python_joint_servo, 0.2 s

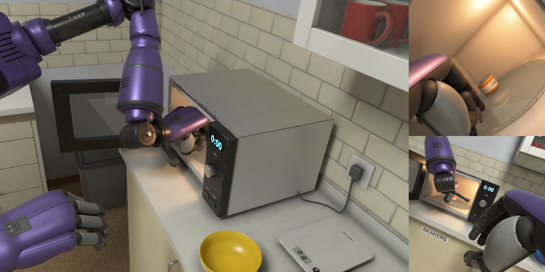R joints 72 44 -83 136 -152 34 -114, 529 75 57, 7 60 -80, 56 64 53, 29, tips 26 54 217, 36 109 219, 7 110 219, -21 110 213, -48 114 191. L joints -52 137 23 126 41 -107 149, 671 674 14, 24 59 -77, -35 -69 -63, 0, tips 37 -77 140, 29 -91 220, 10 -76 130, -17 -70 116, -39 -68 105. Torso joints 412. Camera 962 -443 693, -23 84 -49, 95 30 8
right.servo_j([1.263, 0.761, -1.445, 2.372, -2.657, 0.601, -1.998])
right.gripper.move(0.029)
right.move_thumb(0.026, 0.054, 0.217)
right.move_index(0.036, 0.109, 0.219)
right.move_middle(0.007, 0.110, 0.219)
right.move_ring(-0.021, 0.110, 0.213)
right.move_little(-0.048, 0.114, 0.191)
left.servo_j([-0.907, 2.390, 0.399, 2.207, 0.717, -1.871, 2.596])
left.gripper.move(0.000)
left.move_thumb(0.037, -0.077, 0.140)
left.move_index(0.029, -0.091, 0.220)
left.move_middle(0.010, -0.076, 0.130)
left.move_ring(-0.017, -0.070, 0.116)
left.move_little(-0.039, -0.068, 0.105)
torso.move(0.412)

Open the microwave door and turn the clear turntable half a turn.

right.move_thumb(0.027, 0.054, 0.218)
right.move_index(0.037, 0.109, 0.219)
right.move_ring(-0.021, 0.109, 0.213)
left.servo_j([-0.905, 2.403, 0.417, 2.219, 0.702, -1.835, 2.571])
left.move_index(0.031, -0.078, 0.216)
